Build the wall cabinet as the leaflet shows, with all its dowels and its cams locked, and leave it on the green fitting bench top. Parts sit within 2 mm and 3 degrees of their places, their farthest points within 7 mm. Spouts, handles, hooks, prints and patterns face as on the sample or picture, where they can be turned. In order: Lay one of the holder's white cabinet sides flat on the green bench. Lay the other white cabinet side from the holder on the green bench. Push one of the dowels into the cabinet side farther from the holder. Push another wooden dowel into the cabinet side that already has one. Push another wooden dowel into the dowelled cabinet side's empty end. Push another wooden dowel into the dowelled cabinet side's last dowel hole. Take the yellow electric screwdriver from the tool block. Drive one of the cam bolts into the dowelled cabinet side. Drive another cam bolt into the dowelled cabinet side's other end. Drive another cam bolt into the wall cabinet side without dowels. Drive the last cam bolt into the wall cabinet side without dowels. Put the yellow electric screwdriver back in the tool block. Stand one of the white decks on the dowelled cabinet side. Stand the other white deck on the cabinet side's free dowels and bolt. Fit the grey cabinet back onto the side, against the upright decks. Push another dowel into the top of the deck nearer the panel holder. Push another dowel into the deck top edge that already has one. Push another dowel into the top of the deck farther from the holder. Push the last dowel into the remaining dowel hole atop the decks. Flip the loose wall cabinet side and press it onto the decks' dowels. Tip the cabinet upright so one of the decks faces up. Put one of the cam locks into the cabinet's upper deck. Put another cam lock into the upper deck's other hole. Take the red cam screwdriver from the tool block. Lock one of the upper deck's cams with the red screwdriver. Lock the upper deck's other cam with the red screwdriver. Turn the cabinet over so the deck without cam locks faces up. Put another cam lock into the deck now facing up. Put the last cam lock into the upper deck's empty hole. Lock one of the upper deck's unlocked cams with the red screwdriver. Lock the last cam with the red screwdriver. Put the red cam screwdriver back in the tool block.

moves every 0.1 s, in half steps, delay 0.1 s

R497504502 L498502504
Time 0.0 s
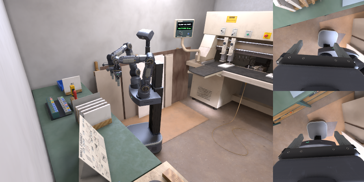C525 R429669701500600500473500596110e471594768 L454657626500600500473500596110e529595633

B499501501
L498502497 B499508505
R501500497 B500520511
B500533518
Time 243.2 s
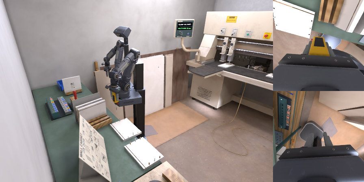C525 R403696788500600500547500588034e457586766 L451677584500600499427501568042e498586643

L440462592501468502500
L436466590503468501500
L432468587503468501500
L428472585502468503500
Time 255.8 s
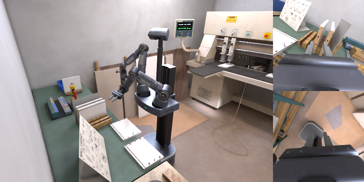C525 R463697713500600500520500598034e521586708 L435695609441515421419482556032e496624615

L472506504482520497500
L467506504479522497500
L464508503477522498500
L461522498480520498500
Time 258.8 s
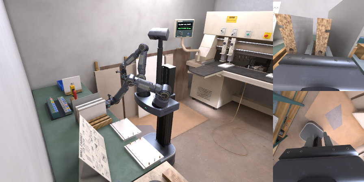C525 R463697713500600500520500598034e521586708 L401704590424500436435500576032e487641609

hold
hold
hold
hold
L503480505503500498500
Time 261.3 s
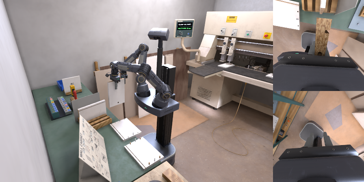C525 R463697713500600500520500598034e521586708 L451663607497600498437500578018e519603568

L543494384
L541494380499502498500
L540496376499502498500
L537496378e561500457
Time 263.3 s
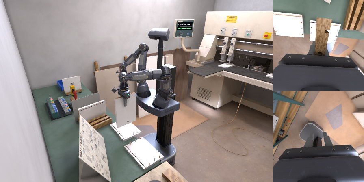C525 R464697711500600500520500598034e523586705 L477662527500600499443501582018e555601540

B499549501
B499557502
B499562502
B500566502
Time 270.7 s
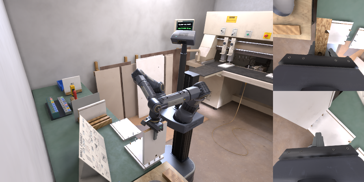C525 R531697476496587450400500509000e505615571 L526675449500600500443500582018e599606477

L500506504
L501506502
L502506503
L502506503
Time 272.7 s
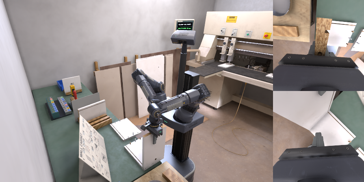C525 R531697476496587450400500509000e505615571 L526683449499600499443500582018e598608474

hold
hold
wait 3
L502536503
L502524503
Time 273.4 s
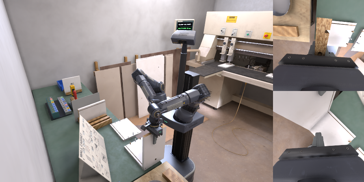C525 R531697476496587450400500509000e505615571 L526684449499600499443500582018e598609474

L503512505
L503506505500500500518
L503504505
hold
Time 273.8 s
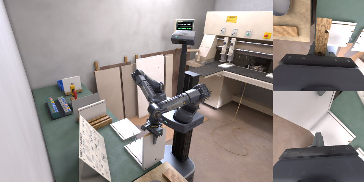C525 R530697476496587450400500509000e505615571 L526684449499600500443500582018e599608475

hold
hold
hold
R499498506 L500500504
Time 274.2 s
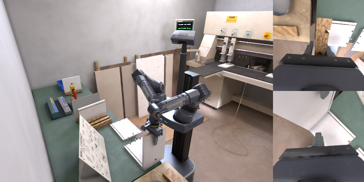C525 R531697476496587450400500509000e505615571 L526683449499600500443500582036e599608475

R491496520 L500482504
R478492537e478492533 L500456504
R464486563e469484557 L500422504
R453482579 L500402504498500501496
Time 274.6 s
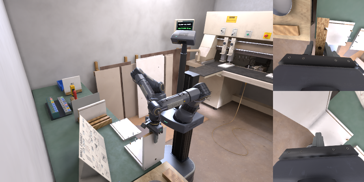C525 R527695481496587450400500509000e503613575 L526677449499600500443500582036e599607476

R448480587 L499402506497498499500
R447480589 L497412511495496496500
R447480589 L490440525491490489500
R446480591e483482598 L482464542483484485500
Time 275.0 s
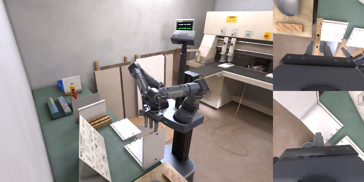C525 R516691499496586450400500509000e497607593 L525658450501600497441503580032e598603481

R446480591e487488600 L477484557476482484500
R444480592e495488602 L473494566472480485500
R446478591e506490600 L469504571468482487500
R447480589e512492599 L467514572465484489500
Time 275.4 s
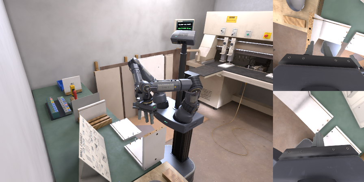C525 R504687519496586450400500509000e495603615 L520655462514597480432524569032e591600486

R447480589 L466522573464488494500e445502525
R446480591 L463528577464490499500
R446480591 L462532578463492504500
R446480588 L461534574463494509500
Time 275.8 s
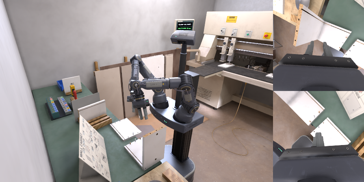C525 R493682538496586450400500509000e500601637 L512660479520588456427543553032e579600492

R445480589e538504575 L460538575464498511500
R446480591e537508571 L458540576464500513500
R447480589e536510562 L458540573466502517500
R446480591e534512559 L458540573468506520500
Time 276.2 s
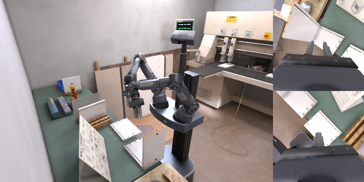C525 R481678557496586450400500509000e509601653 L502668495514574434423550539032e565602502

R446480591e528518556 L459538570469508522500
R446480591 L459538570470510524500
R446480591 L460538568474512526500
R447480589 L460538568475514528500e451534561
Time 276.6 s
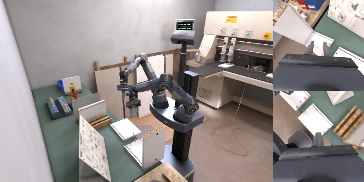C525 R469674576496586450400500509000e516605666 L493677510498557418417545533032e552606515

R450480586 L461534567478516528500e454536559
R453482579 L462534564479518527500
R464486563 L463532561482520528500
R478490540 L466528559482520528500
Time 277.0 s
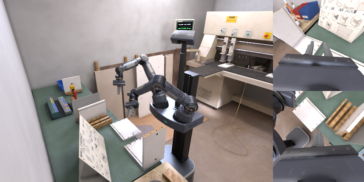C525 R458670594496586450400500509000e519610674 L484685524478541411413533537032e543614529

R490494518 L469526557485522528500
R499496506 L471526556489524528500
L470522554491526527500e484532543
L472520553491528527500
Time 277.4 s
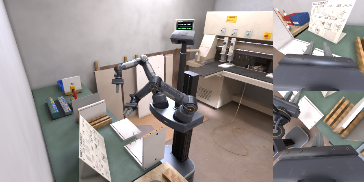C525 R455669598496587450400500509000e519611676 L477690537456525413415519549032e538620542

L474518549493530526500
L478516547494530525500
L482514542496530524500
L484512538497528521500
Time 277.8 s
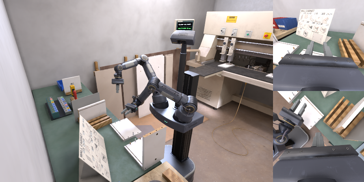C525 R455669598496587450400500509000e519611675 L471694548435510424425507565032e536626551

L489508531497524518500
L494504520499516513500
L499502510
L501500502
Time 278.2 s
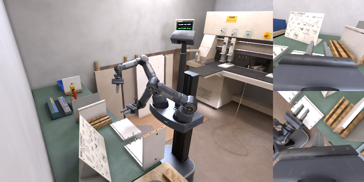C525 R455669598496587450400500509000e519611675 L468696554424501435435500576032e535630555

hold
L502498499500502500500
hold
hold
hold
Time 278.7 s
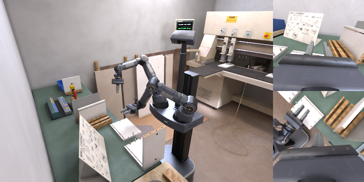C525 R455669598496587450400500509000e519611675 L468696554423501436436500577032e535630555

hold
R505498497 L505498497
L506498494
R505498497
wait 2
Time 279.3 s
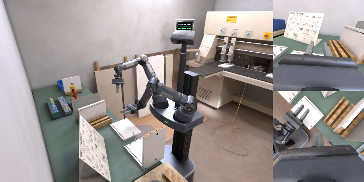C525 R456669598496587450400500509000e519611675 L468696553423501436436500577032e535630555

hold
B500495500
B501484500
B502471499
L498500504 B503459499
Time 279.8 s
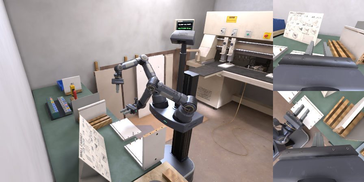C525 R454669599496587450400500509000e518611677 L467696554423501436436500577032e533630557

B503450499
B503444499
B503441499
B504439499
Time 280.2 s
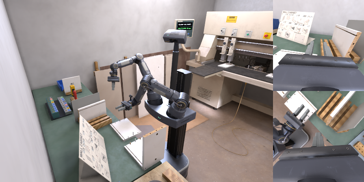C525 R441669617496587450400500509000e506611694 L454696572423501436436500577032e521630573

B504441499
B503445499
B502454499
B502465499
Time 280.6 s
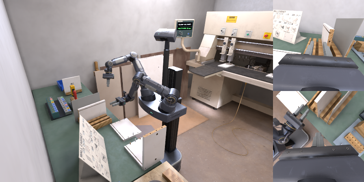C525 R425669638496586450400500509000e490611714 L438697593423501436436500577032e505630594

B502476499
B501489500
hold
hold
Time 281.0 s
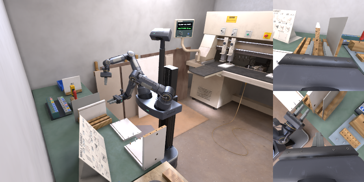C525 R419669646496587450400500510000e484611723 L431696601423501436436500577032e498629602

hold
hold
hold
hold
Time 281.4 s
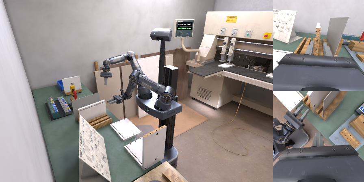C525 R419669646495587450400500510000e484611723 L431696601423501436436500577032e498630603

hold
L497512488
L491526478500498500500
L487534475
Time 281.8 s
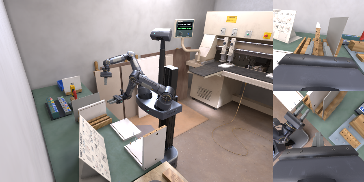C525 R419669646495587450400500510000e484611723 L431697600423501436436500577032e498630602

L487532482
L493520488
L500508496
hold
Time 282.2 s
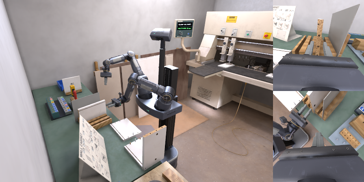C525 R419669646495587450400500510000e484611723 L428704596424501435435500576032e495636602

hold
hold
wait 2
L491496489
L477496479
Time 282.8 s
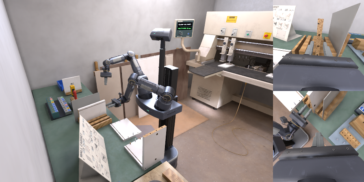C525 R419669646495587450400500510000e484611723 L428704596424501436436500576032e495636602

L464498468
L457498461
L454498456
L452498457
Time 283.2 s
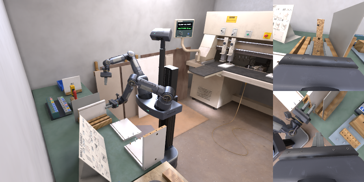C525 R419669646495587450400500510000e484611723 L420704590424501435435500576032e494637598

L457498461
L464498466
L476498477
L487498487
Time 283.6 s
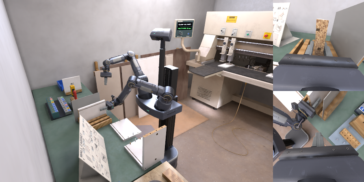C525 R419669646495587450400500510000e484611723 L410704582424501435435500576032e492640593

L496498493
hold
hold
L502498499500502500468
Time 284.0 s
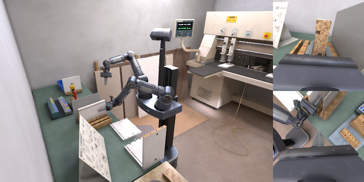C525 R419669646495587450400500510000e484611723 L408704580424501435435500576032e492640593

hold
hold
hold
hold
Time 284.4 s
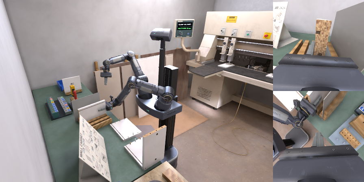C525 R419669646495587450400500510000e484611723 L408704580423501436436500577019e492640592

hold
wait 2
L507480503503500498500
L513458509507500493500
L525428517518498479500
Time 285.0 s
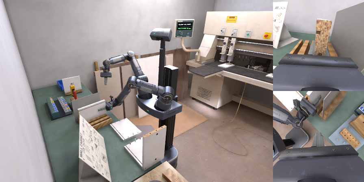C525 R419669646495587450400500510000e484611723 L408703580423502436436500577018e493639592

L536412527526498470500
L546404535532500464500
L553406540534500460500e566408443
L555416543536500459500
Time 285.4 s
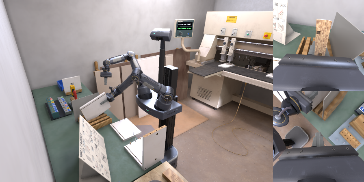C525 R419669646495587450400500510000e484611723 L415687586428533439436500576018e504616584

L557430547537500458500
L560446547537500458500
L562456551537500458500
L562464551536500459500
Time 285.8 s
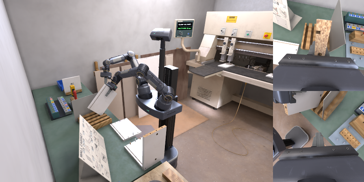C525 R419669646495587450400500510000e484611723 L428673596446571455436500577018e514605573

R505500497 L562468551538500455500e496510479
R514502482 L560476547538500455500
R526506462 L558482544537500458500
R545512436 L559484529532500464500
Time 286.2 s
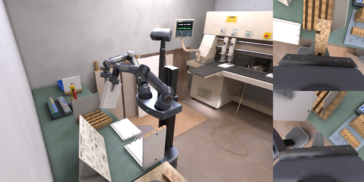C525 R420669645495587450400500510000e484611723 L441667607475595479436500577018e515606568

R559518416 L555486506522500472500
R568520398 L556488465514502482500
R571520394 L558492426506502491500e545486429
R575522390 L560494396502502496500e564482418
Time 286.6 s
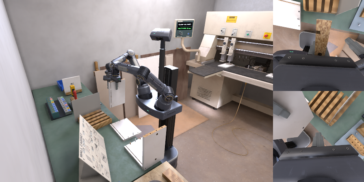C525 R431673628495587450400500510000e482605716 L452664609497600497437500577018e516606561

R573522391 L557492384e574480423
R569522395e453490435 L552492383502502499500e576482433
R568522398e443500432 L550492384e577486442
R570522397e443502420 L547494383499502498500e575490451
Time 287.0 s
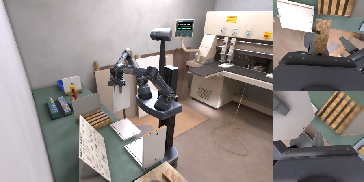C525 R446678604495587451400500510000e475600702 L464663585498600499438499578018e532602545

R569520395e448502405 L546494381
R571522394500498500500e453504395 L543496381501502497500
R573522393e461506385 L542496379
R573520393e471508379 L542498379500502500500
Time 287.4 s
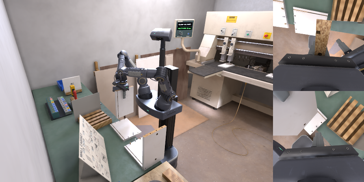C525 R460684582496587451400500509000e464601682 L473663559499600499439500580018e548600535

R574522392e482512372 L543500376500502500500
R574522392e495518371 L541502377
R571522394e504524375 L538504380499502498500
R571520394e514528376 L538508380499502498500
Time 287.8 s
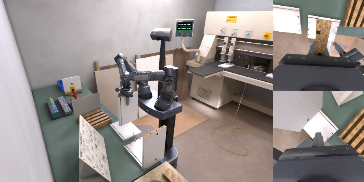C525 R475689558496587451400500509000e460603655 L482664532499600500441499580018e561601530

R571520394e524532379 L538512380501502497500
R567520399e530536389 L535518391502502499500
R562520407e533538402 L531524403500502500500
R550514429e529532425 L522528434
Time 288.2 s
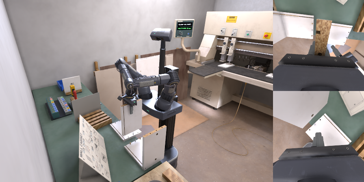C525 R490694535496587451400500509000e465610630 L489668506500600501442499582018e565605525

R532508454 L511528469
R517502478 L503518493
L499504503
R501496502
